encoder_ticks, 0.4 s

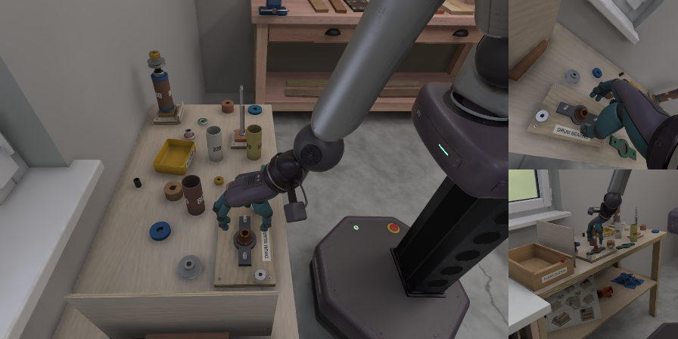R joints -25 47 -1 112 55 -21 -28, 523 157 81, 0 0 -100, 99 -12 0, 63, tips 15 8 124, 24 86 126, 6 86 126, -10 40 66, -21 39 60. Torso joints 647. Base. Camera 506 493 572, 0 -71 -70, -100 -1 2
1766,2583,2036,3327,2678,1807,1735,63,15,8,124,24,86,126,6,86,126,-10,40,66,-21,39,60,647,0,0,2048

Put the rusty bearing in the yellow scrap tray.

1769,2588,2039,3325,2671,1806,1737,54,15,13,124,23,82,126,6,81,126,-10,40,66,-21,39,60,647,0,0,2048
